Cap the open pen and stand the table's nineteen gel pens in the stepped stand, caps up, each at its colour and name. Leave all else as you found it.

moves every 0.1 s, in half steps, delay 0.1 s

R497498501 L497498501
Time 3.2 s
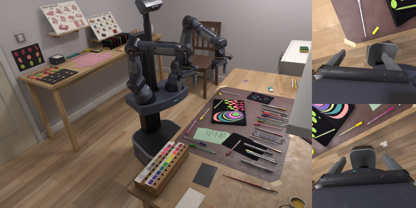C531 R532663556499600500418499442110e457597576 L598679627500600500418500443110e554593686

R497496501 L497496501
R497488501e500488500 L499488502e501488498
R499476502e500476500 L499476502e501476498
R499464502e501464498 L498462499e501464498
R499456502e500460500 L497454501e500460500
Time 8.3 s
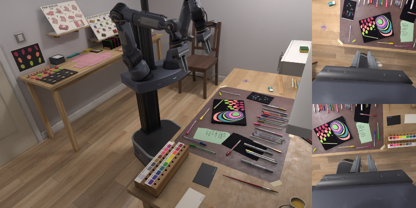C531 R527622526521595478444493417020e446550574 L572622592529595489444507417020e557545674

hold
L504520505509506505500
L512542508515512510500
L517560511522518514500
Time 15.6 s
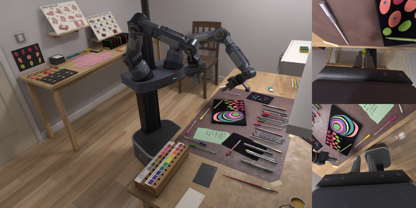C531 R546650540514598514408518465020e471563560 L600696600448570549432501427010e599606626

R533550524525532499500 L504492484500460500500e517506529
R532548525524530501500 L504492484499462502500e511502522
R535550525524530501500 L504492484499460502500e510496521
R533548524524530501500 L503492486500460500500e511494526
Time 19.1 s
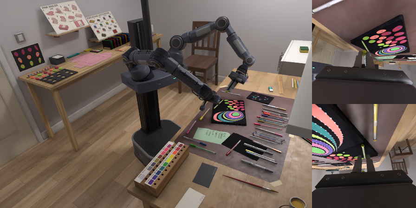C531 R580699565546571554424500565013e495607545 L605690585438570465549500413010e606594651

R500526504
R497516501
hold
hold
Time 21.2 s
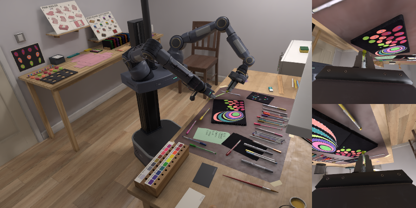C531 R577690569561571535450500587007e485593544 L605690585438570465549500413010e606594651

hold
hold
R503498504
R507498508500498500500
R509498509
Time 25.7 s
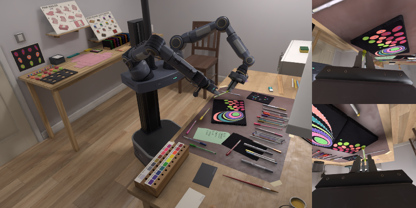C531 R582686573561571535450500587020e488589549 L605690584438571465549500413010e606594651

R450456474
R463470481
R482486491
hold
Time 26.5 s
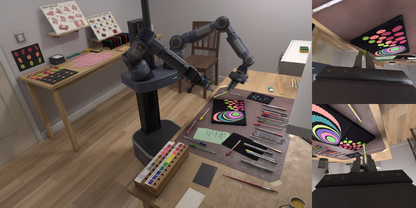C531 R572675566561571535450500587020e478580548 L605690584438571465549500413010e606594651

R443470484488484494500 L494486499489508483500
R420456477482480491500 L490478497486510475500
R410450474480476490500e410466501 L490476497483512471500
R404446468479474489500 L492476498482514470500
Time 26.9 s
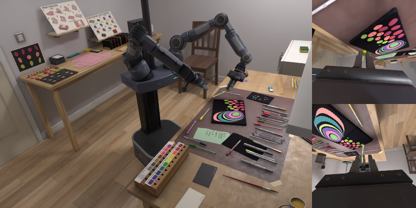C531 R560668563561571536441510580024e468575548 L604687584446575463544487411010e604589653

R403448466476476490500 L492476498480514469500
R402446467473476491500 L493474496481512468500
R404448468473476491500 L493476496483512468500
R403448466472478492500 L491476495483512468500
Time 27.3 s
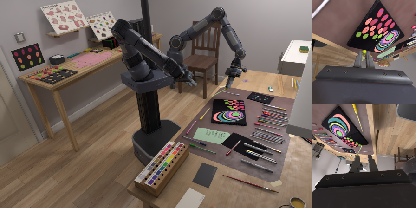C531 R540657556560573533429528565024e448566552 L602682583460581456529466411010e600581658

R405450467471480494500 L493476496483512468500
R406448469469480495500 L493474496483512468500
R406448469469480495500 L493476496483512468500
R404448468467480499500 L491476495483512467500
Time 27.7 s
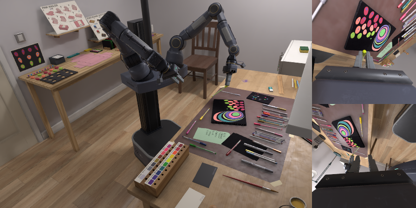C531 R520647548559576526423544546024e432557564 L601678582474582449512450414010e597574663

R406450469466480500500 L490474497483510467500
R411452472466480500500 L491474495483510467500
R411452472465482502500 L492474494483512467500
R414454476466484505500 L491474495485512468500
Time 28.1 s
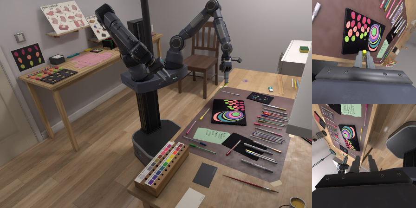C531 R503638542557581516419552525024e424550582 L599673581488580442494441420010e593569668

R415456477465482507500 L491474495486512466500
R417458477465482507500 L491474495487510464500
R419460478466484509500 L492472494489510465500
R419462478466484509500 L490472493488512467500
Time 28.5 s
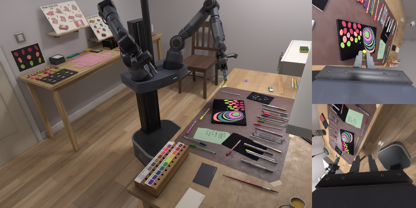C531 R483627537552585500415552499024e424545600 L598667580505575434470438428010e590566671

R421464479466484509500 L490472493488512467500
R418470480465484511500e519492550 L488470492489512465500
R418476480467482512500e519494541 L489468490492512464500
R416484479469482513500 L488468489492514464500
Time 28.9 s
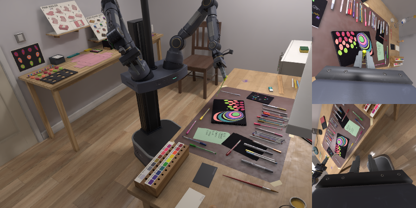C531 R466620532547587485413543477024e427543613 L596661578516567427448443436010e588563671

R417490477468484515500 L485470490493514465500
R419496478466484514500 L483470489493514465500
R419502478466482514500 L482470486496516464500e476482476
R421510479468482515500 L480474483496516464500
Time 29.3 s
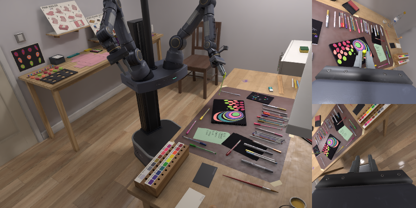C531 R452619527542586471413529460024e429542618 L593656575523559423431454444010e583559669

R423514478469482516500 L477476479497516467500
R429518481471484517500 L473482479499518468500
R433520481474484516500 L471486478500520466500
R447520484481490510500 L468496475499520468500
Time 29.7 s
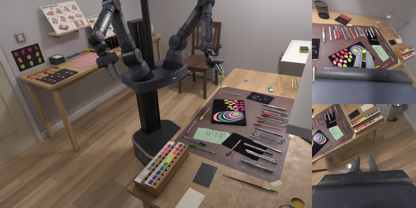C531 R434622522537582456418507443024e428542618 L588651570527550418414475456010e580557663

R461516489488494505500 L468502475499520468500
R479510496 L472506476499520470500
R491502500 L476510481501520476500
L477512484501514485500
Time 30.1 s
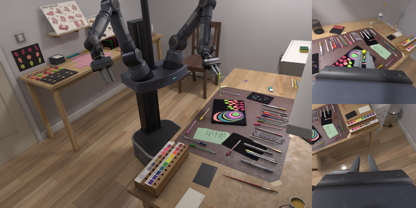C531 R427625520537580452421500439024e427543615 L582652565525544414405495469010e580559655

L481512485499508493500
L487508491
hold
hold
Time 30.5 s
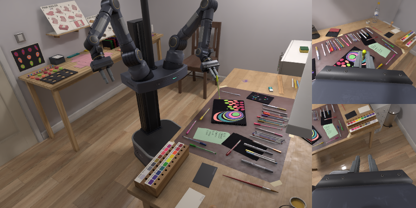C531 R427625520537580452420500439024e427543615 L579654562523543413403500474010e582561650

hold
hold
hold
R503498504 L501498503
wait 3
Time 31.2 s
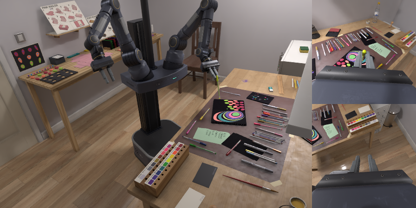C531 R428625520537580452420500439024e427543615 L579654562523543413403500474010e582561650

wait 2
B501500499
hold
L501500503 B502500498
B502499497
B503499496
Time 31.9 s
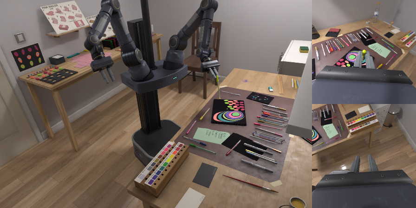C531 R428625520536580452420500440024e427543615 L579654562523543413403500475010e582562649

B503499496
B503500496
B503499495
B504499494
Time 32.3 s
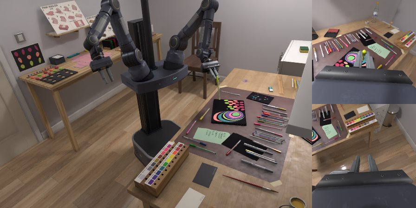C531 R426625519536580452420500441024e427543614 L578654560522543412403500476010e583562647

B505499494
L499498502 B505499494
B505499493
B505499493
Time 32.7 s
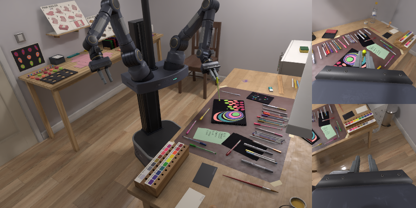C531 R425625519535580451418500442024e427543613 L577654556520543412403500477010e583562644

B505499493
B505499493
B505499493
B506499492
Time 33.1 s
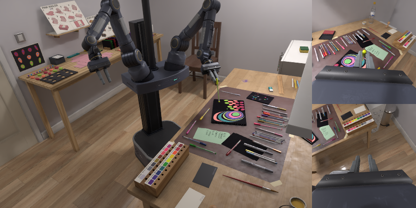C531 R423625518534580450417500444024e427543612 L576654552518543412402500479010e584561640

B506499492
B505499493
B505499493
B505499493
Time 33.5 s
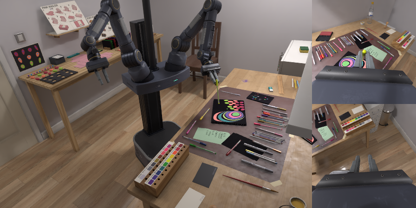C531 R421625517533580450416500446024e427543611 L575654548516543411402500482010e584561635

B505499493
B505499494
B505499494
B504499494
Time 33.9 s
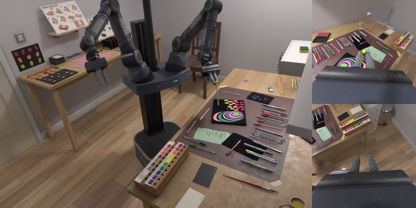C531 R419625516532580449415500447024e427543610 L574654544515543411401500484010e585561631

B504499494
B504499495
B503499496
B503499496
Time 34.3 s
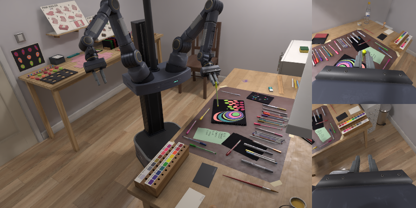C531 R417625516531580449414500449024e427543610 L572654541513543411401500485010e585561628

B503499497
B502500497
hold
B501500499
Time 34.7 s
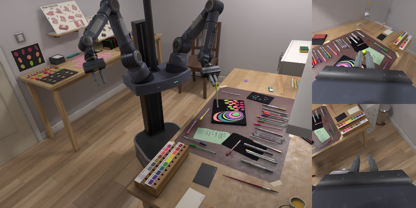C531 R416625515531580448414500450024e427543609 L572654539512543411401500486010e585561626

hold
B502499497
B508498488
B519496474
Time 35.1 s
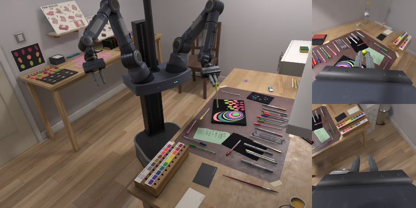C531 R416625515530580448413500450024e427543609 L571654538512543410401500487010e585561625

L499500497501500498500 B530493460
B539490448
R499502497 B547487437
B552486429
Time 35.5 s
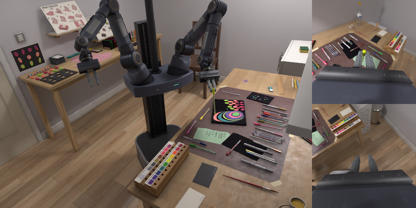C531 R406625512525580445409500459024e427543604 L563654519503543410400500497010e585561603

B554485426
B556484422
B555484425
B552486428
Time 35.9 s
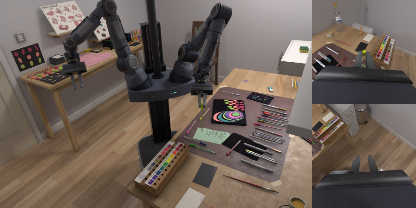C531 R384625508512580441402500480024e424543594 L539654481483543411402500519010e579561559

B547488436
B540489444
B532491456
B522495470
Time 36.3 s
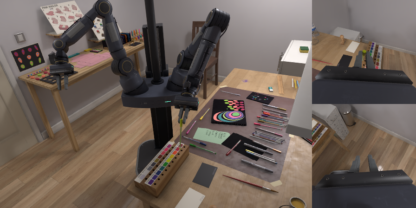C531 R364625510501580440400500499024e420543586 L511654453467543416407500537010e565561523

B512498483
hold
hold
hold
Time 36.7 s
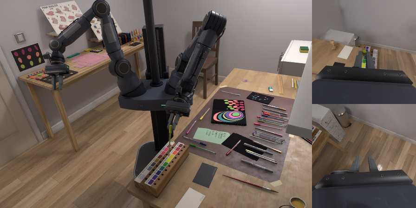C531 R358625511498580440400500505024e419543584 L501654446462543418409500542010e559561512

hold
hold
hold
hold
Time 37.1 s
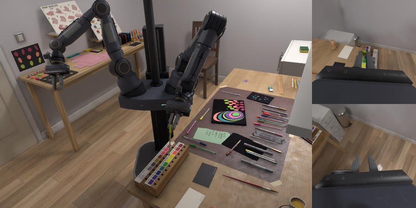C531 R358625511498580440400500505024e418543584 L501654446462543418409500542010e560561512

L506476501
L509464500500498500500
L509500500
L507550499500498500500
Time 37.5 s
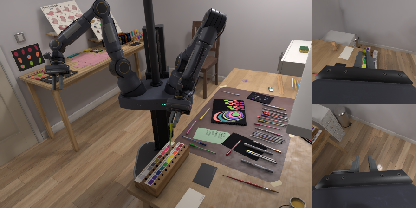C531 R358625511498580440400500505024e418543584 L502651446462543418409500542010e560559516

L508560497
L506540501
L504522502
L504512502
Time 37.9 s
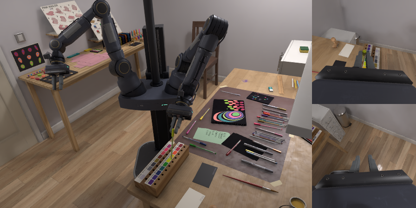C531 R358625511498580440400500505024e418543584 L503659446463543418409500541010e560565507

L502506501
hold
hold
hold
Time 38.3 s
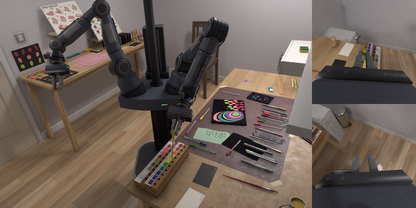C531 R358625511498580440400500505024e418543584 L504662446463543418409500541010e560567506

L504502502
L505506503
L504508505499500502500
L503508506
L503506508
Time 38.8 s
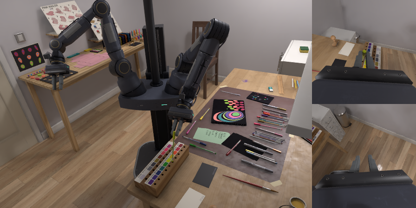C531 R358625511498580440400500505024e418543584 L504663446463543418409500541010e561568505

L504506509
L503506504503500499500
L501504498504500497500
L497502494507500495500
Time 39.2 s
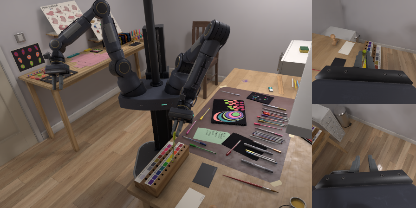C531 R358625511498580440400500505024e418543584 L505665447463543418409500541010e561570504

L496500491512500495500
L496498491512500495500
L496498491512500495500
L497500489513500493500
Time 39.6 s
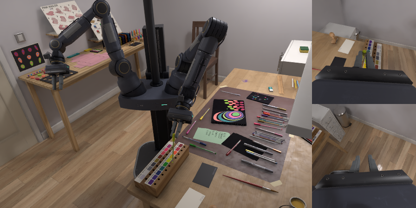C531 R358625511498580440400500505024e418543584 L504665444464550421409500541010e559567505

L496500487514498494500
L494502486515500492500
L492502485517500493500
L491506482520500492500
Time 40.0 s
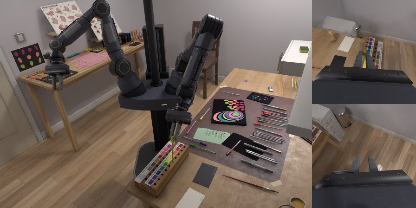C531 R358625511497580440400500505024e418543584 L502665441467560427409500541010e555563507

L491512482521500490500
L492518485515500492500
L496518491509500496500
L499514497
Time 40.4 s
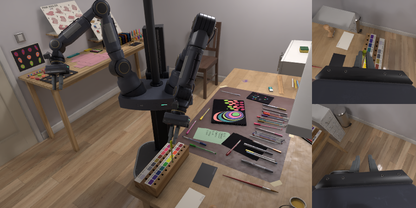C531 R358625511498580440400500505024e418543584 L500668437471570435409500541010e547561507

L500506500
L502502501500500500500
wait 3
L501498503500500500510
hold
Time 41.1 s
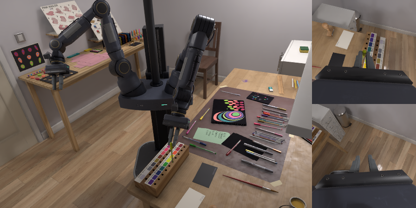C531 R358625511498580440400500505024e418543584 L500670437471571436409500541010e546562506

hold
hold
hold
hold
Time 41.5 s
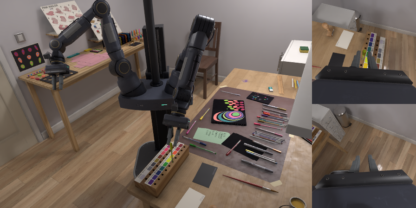C531 R358625511498580440400500505024e418543584 L500670437471571436409500541020e546562506

L507490513501502498500
L519474532501504494500
L540466552503510486500
L563468562507518479500
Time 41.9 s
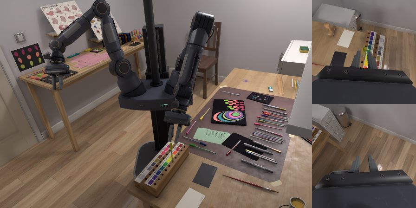C531 R358625511498580440400500505024e418543584 L502668440472572437409502542020e546559509

L583482561509522473500
L598496555508524471500
L605508550509524469500
L605512545509524469500
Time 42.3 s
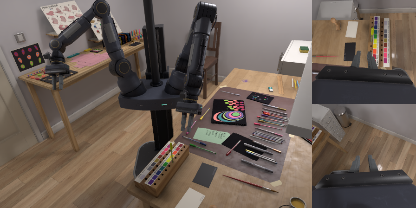C531 R358625511498580440400500505024e418543584 L520664453477581445420516557020e551552523

L606514543508524471500
L608514544508524471500
L608514544509524469500
L603514544508524468500
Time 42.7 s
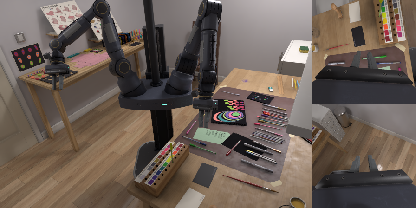C531 R358625511498580440400500505024e418543584 L540667461485587453434527570020e559550530

L602514546508524468500
L601514548508524471500
L600514550508522471500
L595512551508522471500
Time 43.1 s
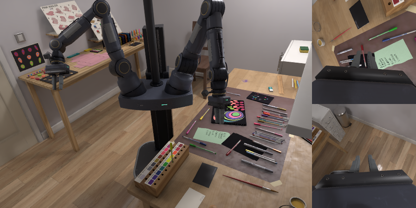C531 R358625511498580440400500505024e418543584 L561670470498592460455535582020e563550536

L594514558509524469500
L590514558508524471500
L587512558507524470500
L584512564507522470500
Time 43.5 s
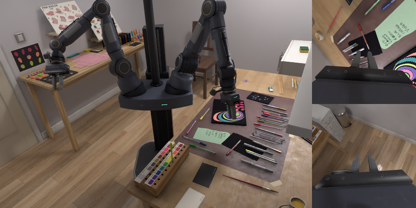C531 R358625511498580440400500505024e418543584 L583673483513593465480537591020e565550539

L581512566509522469500
L580514568509524469500
L578514572509524469500e492510462
L575518573508524471500e501520451
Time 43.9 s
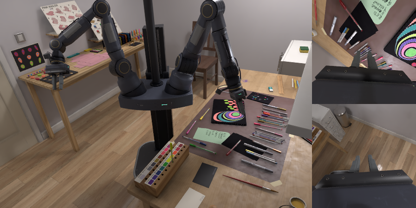C531 R358625511497580440400500505024e418543584 L599676497527590467504533594020e563550536

L574522574509524469500e507532434
L568526573508522471500e519548420
L568528573507522470500e535566415
L567534575507524470500e555588416
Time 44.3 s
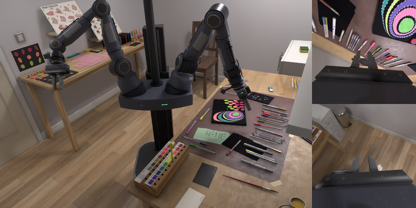C531 R358625511497580440400500505024e418543584 L614681512540585467527524593020e565556523

L566540572508524468500e572606427
L564542569508524468500e580616445
L563544562508522471500
L559544555507520474500
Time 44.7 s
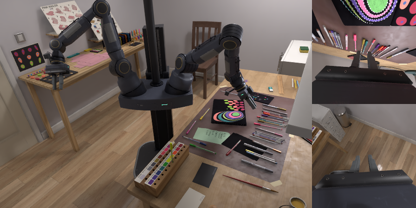C531 R358625511498580440400500505024e418542584 L626688526551578464545512589020e579577508

L553542545505518478500
L539532534503512486500
L524520519
L511508510
